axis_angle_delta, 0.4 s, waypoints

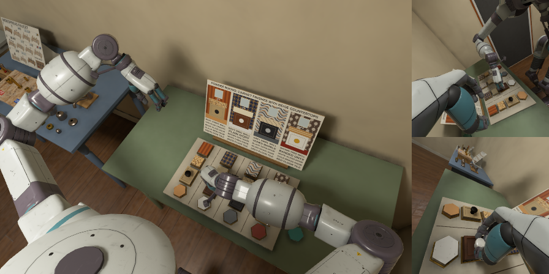R 471 104 62, 0 2 -100, 50 87 2, 19, tips 21 39 153, 34 78 154, 8 78 154. L 562 377 407, 0 0 -100, -6 100 0, 46, tips 21 -24 153, 33 -91 155, 9 -91 154. Base. Camera 160 -197 1143, 41 35 -84, 49 -86 -13

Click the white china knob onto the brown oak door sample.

right position: 0.0 0.0 0.2; rotation: -0.92 -0.09 0.39 0.8; gripper: 0.4; thumb: 0.3 2.6 -0.9; index: -0.3 -1.4 -0.4; middle: 0.0 -1.2 -0.4
left position: 0.1 0.1 0.0; rotation: -0.16 -0.44 -0.89 0.6; gripper: 4.7; thumb: 0.0 0.1 0.0; index: 0.0 -0.1 0.0; middle: 0.0 0.0 0.0
base: -0.1 -0.1 0.0
